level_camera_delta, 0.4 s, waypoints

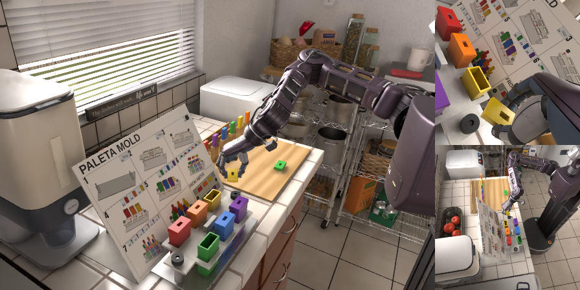R 59 512 771, 0 100 0, -100 0 7, 24, tips 12 20 104, 19 57 105, 5 57 104, -9 36 47, -18 36 43. Base. Camera 643, 2 48 88, 100 -3 0

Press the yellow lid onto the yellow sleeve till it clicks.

R468490468500537500486t503530489i498483494m499486494r500500500l500500500 B500500500
